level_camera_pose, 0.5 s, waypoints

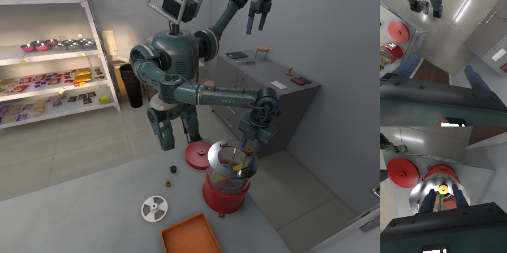R 230 489 439, 1 100 0, 71 0 -70, 41. L 325 208 972, 0 100 0, 70 0 72, 110. Base. Camera 775, 1 66 75, 100 -1 0
R558622360501600500571500430041 L581552493500600500570500572110 B500500500

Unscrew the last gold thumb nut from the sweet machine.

R558625360500600500572500431041
